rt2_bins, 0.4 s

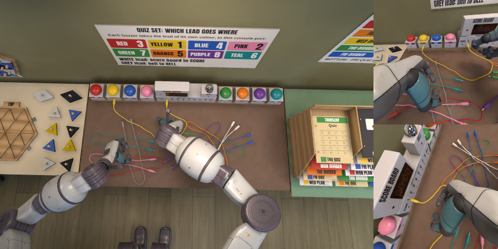R 821 -141 109, 44 58 -69, 4 -78 -62, 10, tips 24 37 133, 26 80 136, 9 54 92. L 651 31 103, -1 -42 -91, -92 -36 17, 10, tips 24 -37 133, 26 -79 136, 8 -54 93. Base. Camera 550 -255 1236, 22 0 -98, 2 -100 1

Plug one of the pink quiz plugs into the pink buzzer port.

0 128 128 128 128 128 128 233 128 128 128 128 128 128 128 128 128 99 101 106 132 100 84 235 128 128 128 128 128 128 128 128 128 128 128 128
